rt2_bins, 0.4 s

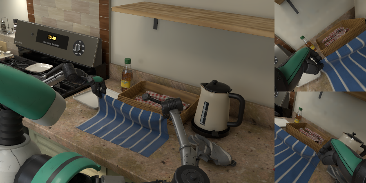R 676 -153 1031, 27 30 -91, 92 19 34, 0, tips 13 49 121, 18 55 126, 3 53 125, -12 48 122, -28 50 109. L 678 193 1024, 27 -11 -96, -96 10 -28, 0, tips 16 -44 122, 21 -57 125, 5 -56 124, -13 -52 122, -28 -55 109. Base. Camera -308 -611 1638, 78 47 -42, 54 -84 4

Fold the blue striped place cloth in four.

0 105 129 126 131 112 127 255 128 128 128 128 128 128 128 128 128 128 128 128 128 128 128 108 129 127 127 112 128 255 128 128 128 128 128 128 128 128 128 128 128 128 128 128 128 128 128 128
